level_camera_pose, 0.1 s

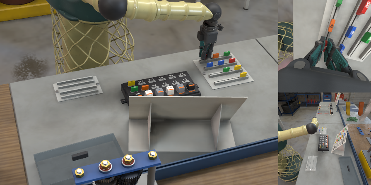R 344 1286 1752, 0 100 0, 31 0 -95, 8. Base. Camera 1336, 2 66 75, 100 -2 0
R586821688500600500531500405008 B500500500

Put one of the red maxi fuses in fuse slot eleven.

R585814687500600500531500405000
